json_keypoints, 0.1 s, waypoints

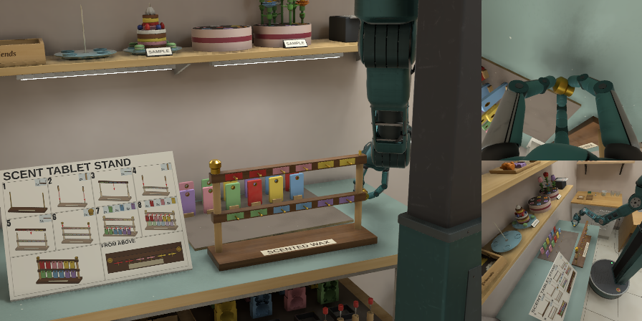R 497 -366 57, 25 14 -96, -91 37 -19, 24, tips 0 -20 152, 18 10 152, -17 10 152. Base. Camera -740 882 667, 80 -53 -28, -55 -83 -3
{"arm": {"points": [467.4, -382.6, 171.7, 517.4, -374.5, 60.7, 477.5, -358.4, 52.6], "thumb": [0.0, -20.1, 151.8], "index": [17.7, 10.2, 151.9], "middle": [-17.3, 10.0, 151.8]}, "base": [0.0, 0.0, 0.000]}

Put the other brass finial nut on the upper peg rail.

{"arm": {"points": [467.8, -383.4, 178.3, 510.6, -371.9, 65.9, 484.4, -361.3, 60.6], "thumb": [0.0, -15.3, 150.5], "index": [10.8, 6.3, 148.8], "middle": [-10.4, 6.1, 149.5]}, "base": [0.1, 0.0, -0.001]}
